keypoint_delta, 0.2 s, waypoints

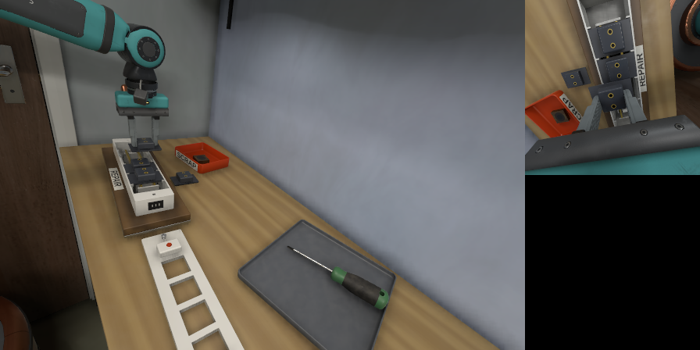R -268 264 598, 1 100 0, -82 1 -58, 39. Camera 389, 9 45 89, 98 -19 0

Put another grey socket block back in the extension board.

R477520501494500497504500504
